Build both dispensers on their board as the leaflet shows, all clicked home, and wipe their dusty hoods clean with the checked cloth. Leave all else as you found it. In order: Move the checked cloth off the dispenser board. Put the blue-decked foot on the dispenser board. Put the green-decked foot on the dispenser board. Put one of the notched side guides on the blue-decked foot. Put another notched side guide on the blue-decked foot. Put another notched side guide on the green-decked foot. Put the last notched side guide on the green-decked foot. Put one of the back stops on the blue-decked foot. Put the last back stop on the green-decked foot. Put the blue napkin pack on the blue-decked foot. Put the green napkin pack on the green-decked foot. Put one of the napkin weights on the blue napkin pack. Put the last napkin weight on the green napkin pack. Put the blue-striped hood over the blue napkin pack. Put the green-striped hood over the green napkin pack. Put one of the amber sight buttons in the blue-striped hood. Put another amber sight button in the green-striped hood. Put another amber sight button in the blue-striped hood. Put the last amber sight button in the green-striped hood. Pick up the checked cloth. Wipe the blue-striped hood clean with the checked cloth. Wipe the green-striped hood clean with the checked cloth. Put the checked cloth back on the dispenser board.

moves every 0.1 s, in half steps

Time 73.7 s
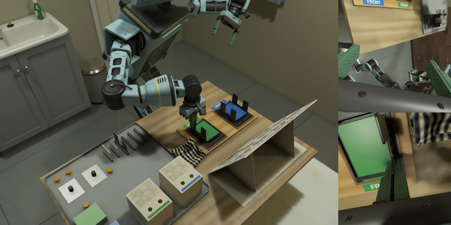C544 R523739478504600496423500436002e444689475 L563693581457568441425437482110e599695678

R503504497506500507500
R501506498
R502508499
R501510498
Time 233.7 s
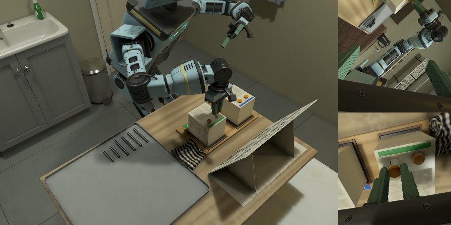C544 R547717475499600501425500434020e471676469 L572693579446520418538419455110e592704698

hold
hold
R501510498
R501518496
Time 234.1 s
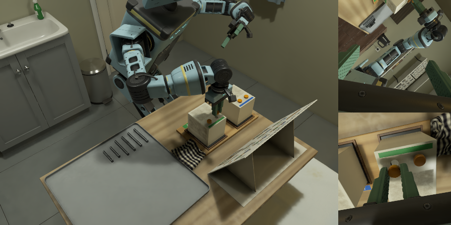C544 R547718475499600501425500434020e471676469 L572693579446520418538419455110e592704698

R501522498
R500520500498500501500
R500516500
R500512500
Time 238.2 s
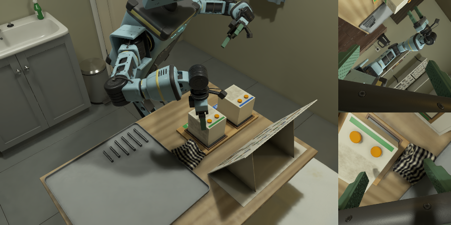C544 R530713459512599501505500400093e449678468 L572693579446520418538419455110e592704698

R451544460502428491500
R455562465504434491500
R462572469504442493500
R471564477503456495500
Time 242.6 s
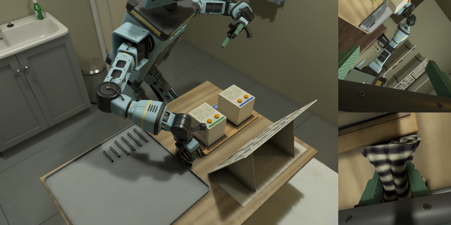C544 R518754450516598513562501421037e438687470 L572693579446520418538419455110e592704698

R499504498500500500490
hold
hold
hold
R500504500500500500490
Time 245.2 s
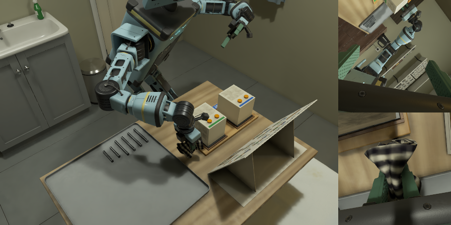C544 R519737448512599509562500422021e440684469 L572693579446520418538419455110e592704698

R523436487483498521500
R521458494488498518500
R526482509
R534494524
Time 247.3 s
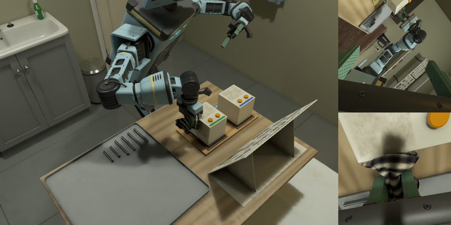C544 R516727472500600500563500422020e440681469 L572693579446520418538419455110e592704698

R492504515e494496502
R533508462
R560506427
R569506414
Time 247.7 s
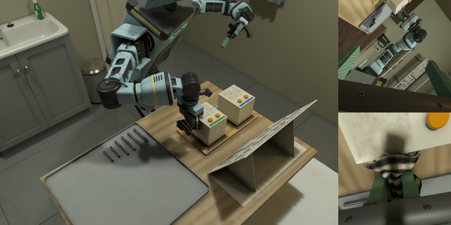C544 R520728468499600501563501423020e444681469 L572693579446520418538419455110e592704698

R566506419
R555506437
R515506485
R471506537
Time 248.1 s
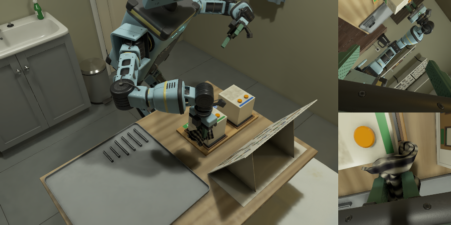C544 R529730456499600501563501423020e454682468 L572693579446520418538419455110e592704698

R444506572
R435506585
R438508582
R452508564
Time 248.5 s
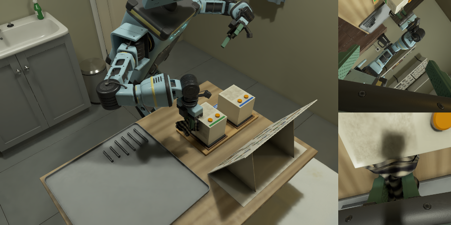C544 R518731470500600500563500422020e439683470 L572693579446520418538419455110e592704698

R491506513e494496502
R533506462e533494493
R562506426
R573508413
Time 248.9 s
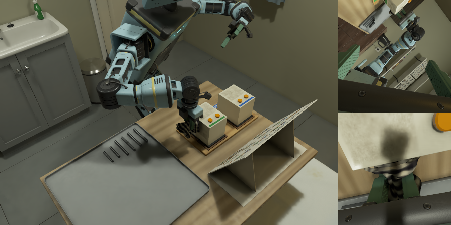C544 R520733468499600501563501423020e443682469 L572693579446520418538419455110e592704698

R568506416
R552506435
R515506485
R474506539
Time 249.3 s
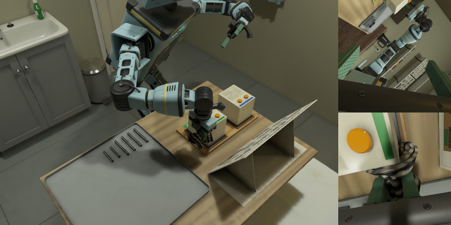C544 R529734456499600501563501423020e453683468 L572693579446520418538419455110e592704698

R444506572
R435506585
R439506580
R452506564
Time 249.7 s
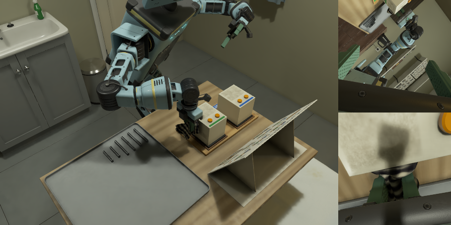C544 R518735470500600500563500422020e439683470 L572693579446520418538419455110e592704698

R492506515
R535506461e535498492
R562508426e565498488
R574508415e571498488
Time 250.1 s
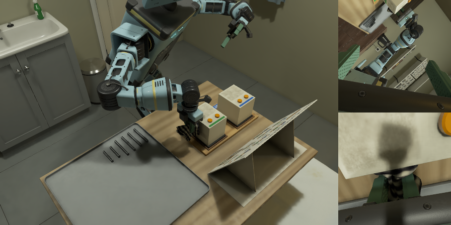C544 R520737467499600501563501423020e443683469 L572693579446520418538419455110e592704698

R568506418
R554504435
R515504485
R474506539
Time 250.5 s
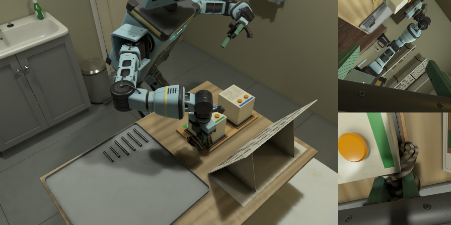C544 R529739456499600501563501423020e453684468 L572693579446520418538419455110e592704698

R445506572
R435506585
R438506582
R452506566
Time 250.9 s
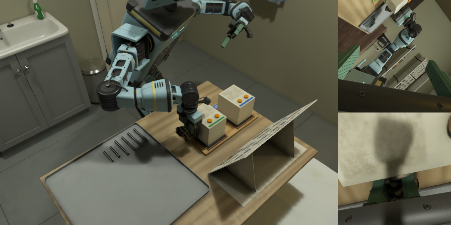C544 R518740470500600500563500422020e439684470 L572693579446520418538419455110e592704698

R494508514
R535508461
R562508426e563500488
R574506415e576500489
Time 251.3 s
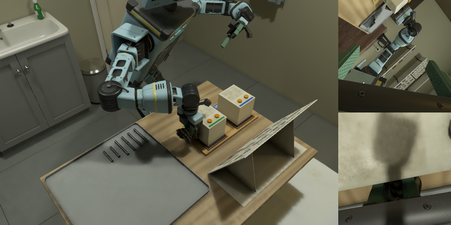C544 R520741467499600501563502423020e443685469 L572693579446520418538419455110e592704698

R568506418e573500492
R555506437
R515502485
R473500537
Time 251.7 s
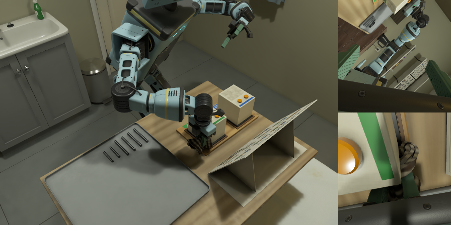C544 R529743456499600501563501423020e453685468 L572693579446520418538419455110e592704698

R445498572
R435498587
R438500582
R447500569
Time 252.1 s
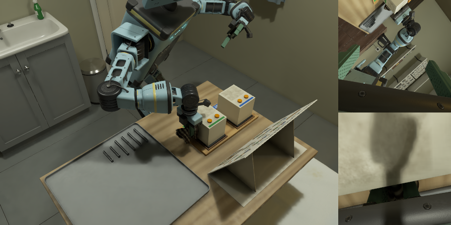C544 R516742472500600500563500422020e439685470 L572693579446520418538419455110e592704698

R470500542
R492500517
hold
hold
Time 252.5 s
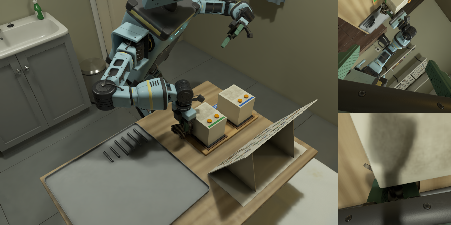C544 R512742477500600500563501422020e435684471 L572693579446520418538419455110e592704698

hold
R499500498500498500500
R486500487500496500500
R469500480500492500500
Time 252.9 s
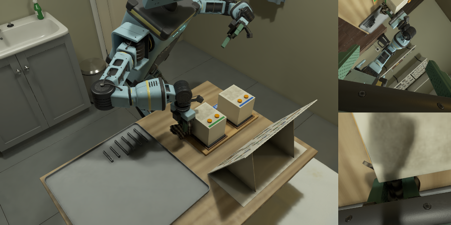C544 R510742476500600500565501424020e434684471 L572693579446520418538419455110e592704698

R460496484500478500500
R461492501500458500500
R469488521500438500500
R475488536501424502500
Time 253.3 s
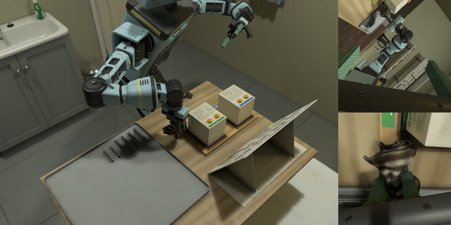C544 R503741476500600500583500444020e426683474 L572693579446520418538419455110e592704698

R481488543501418502500
R489490543500416500500
R505494540500416500500
R519498538500416500500
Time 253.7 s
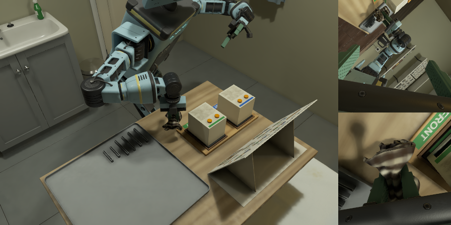C544 R501739486500600500600500509020e424683474 L572693579446520418538419455110e592704698

R529500535501418502500
R533502530500422500500e543500484
R537502514500436500500e539496485
R536502496500454500500
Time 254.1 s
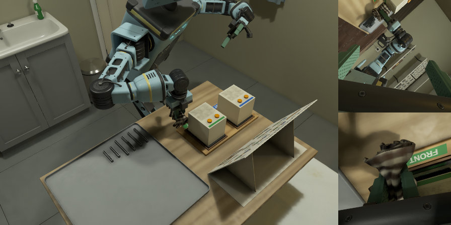C544 R508739491499600500582500557020e433683471 L572693579446520418538419455110e592704698

R532502482500474500500
R526500476
R516500483499496498500
R508500491
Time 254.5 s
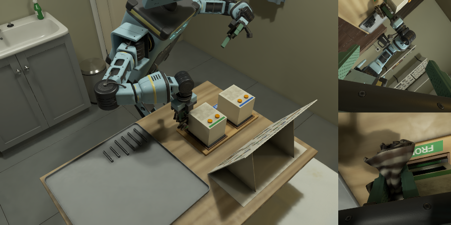C544 R512739488499600501577500564020e438684470 L572693579446520418538419455110e592704698

hold
hold
hold
hold
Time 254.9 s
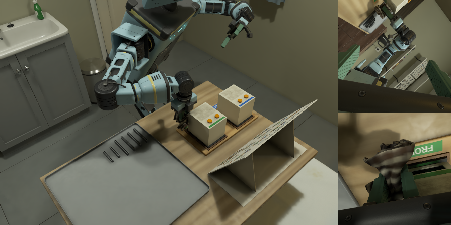C544 R513739488499600501577500564020e438684470 L572693579446520418538419455110e592704698

hold
hold
hold
R527500513
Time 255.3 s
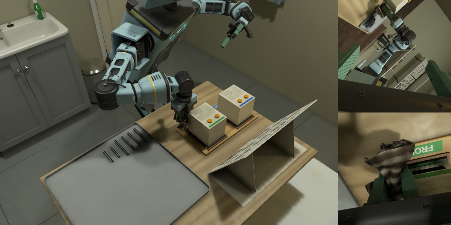C544 R513739488499600501577500564020e438684470 L572693579446520418538419455110e592704698

R551500533
R569500547
R575500553
R573500552
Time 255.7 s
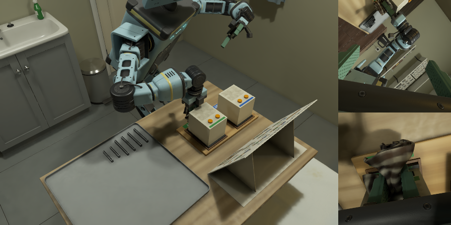C544 R524739497499600500577501563020e453685468 L572693579446520418538419455110e592704698

R557500540e573498502
R516496506
R473492470
R444492447499500498500
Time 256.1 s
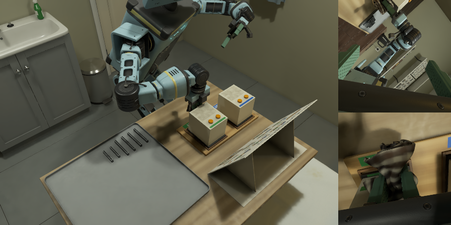C544 R526738499500600501577500564020e458685468 L572693579446520418538419455110e592704698

R431494439
R432494442
R448492455
R488492489
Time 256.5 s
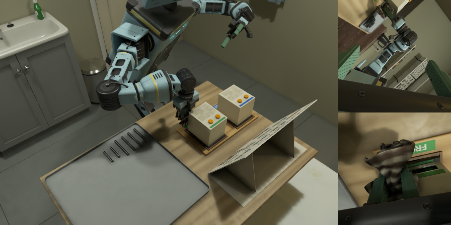C544 R515737489500600501577500564020e440684469 L572693579446520418538419455110e592704698

R534494524
R561494545e580496490
R572492555
R569492551
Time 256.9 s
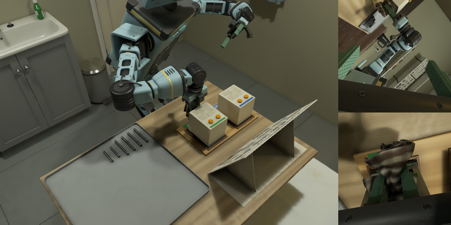C544 R526736499499600500577501564020e454683468 L572693579446520418538419455110e592704698

R555492540
R513492509
R470492473
R440492450
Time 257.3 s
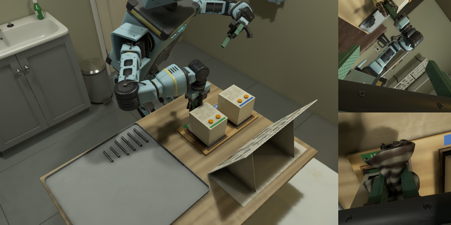C544 R526734499500600500577500564020e458683468 L572693579446520418538419455110e592704698

R429494441
R434494444
R448492455
R488492489
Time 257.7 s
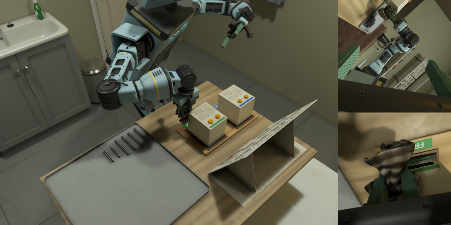C544 R514732489500600500577500564020e441683469 L572693579446520418538419455110e592704698

R532494524e541494492
R561494547e580492490
R572492555
R569492551
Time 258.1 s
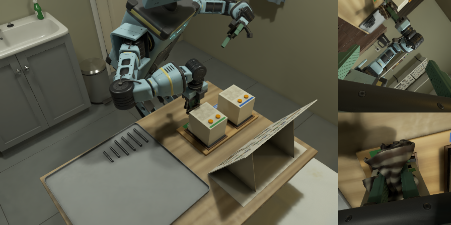C544 R526731499499600500577501564020e454682468 L572693579446520418538419455110e592704698

R553494541
R513492509
R470492473
R440492450
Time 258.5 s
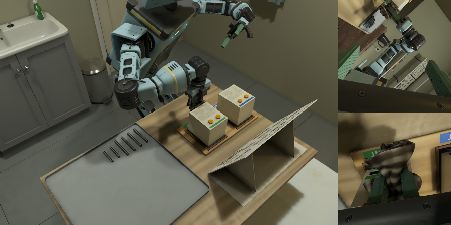C544 R526730498500600500577500564020e458682468 L572693579446520418538419455110e592704698

R429494441
R432494444
R446494455
R488496489
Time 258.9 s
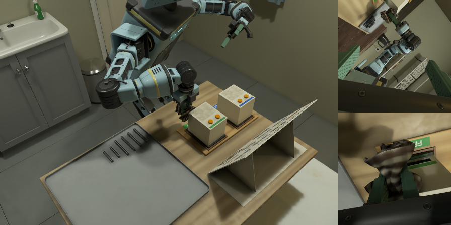C544 R514728489500600500577500564020e441682469 L572693579446520418538419455110e592704698

R532498524e541494492
R561500547
R572498555
R569498551
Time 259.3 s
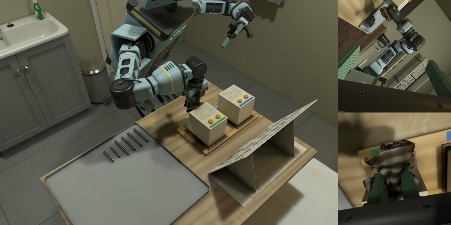C544 R527728499499600500577501564020e454681468 L572693579446520418538419455110e592704698

R556500542
R534500526
hold
hold
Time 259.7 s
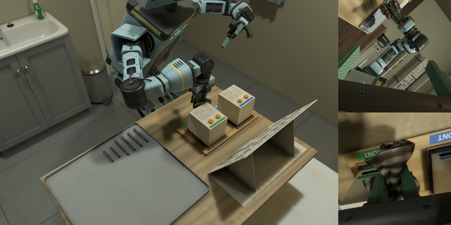C544 R532728503499600500577500563020e465681468 L572693579446520418538419455110e592704698

hold
R494502514
R492502531
R505500548
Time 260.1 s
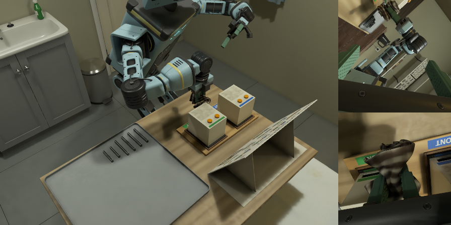C544 R532728508500600500577500563020e465681468 L572693579446520418538419455110e592704698

R525500559e557490509
R545500564
R559500562
R557502538
